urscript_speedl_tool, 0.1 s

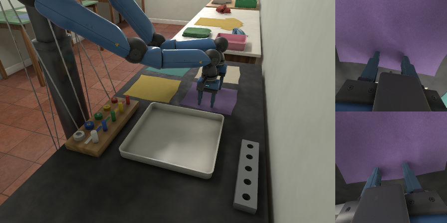R 185 573 882, 0 100 0, 93 0 -36, 50. L 255 573 1052, 0 100 0, -93 0 36, 50. Base. Camera 594, 0 58 82, 100 0 0

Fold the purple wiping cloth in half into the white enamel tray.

speedl(in_tool([-0.005, 0.002, 0.027, 0.00, 0.00, 0.00]), a=5) # right
rq_move(120) # right
speedl(in_tool([0.002, -0.002, 0.038, 0.00, 0.00, 0.00]), a=5) # left
rq_move(119) # left
set_base([0.000, 0.000, 0.00])
